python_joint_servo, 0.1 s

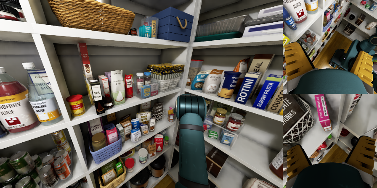R joints 21 28 -38 84 37 17 138, 501 -714 177, 49 -47 -74, -67 -75 4, 87. L joints -10 -12 -18 85 25 90 110, 393 276 534, 31 -70 -64, -90 -44 5, 87. Torso joints 174. Camera 86 -52 659, 76 -52 -38, -57 -82 0
right.servo_j([0.373, 0.494, -0.669, 1.467, 0.647, 0.294, 2.412])
right.gripper.move(0.087)
left.servo_j([-0.179, -0.206, -0.320, 1.484, 0.437, 1.572, 1.912])
left.gripper.move(0.087)
torso.move(0.174)

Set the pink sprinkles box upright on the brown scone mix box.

finish()
